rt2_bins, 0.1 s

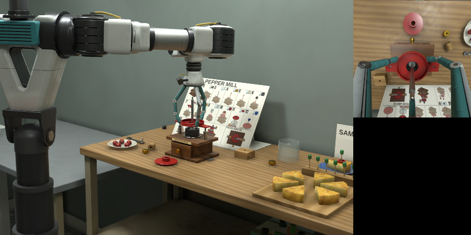R 564 -380 141, 0 0 -100, 84 55 0, 87, tips 0 -50 199, 43 25 199, -43 26 199. Base. Camera -1251 -803 566, 94 25 -21, 26 -96 1

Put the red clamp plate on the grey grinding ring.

0 128 128 128 128 128 128 149 128 128 128 128 128 128 128 128 128 128 128 128
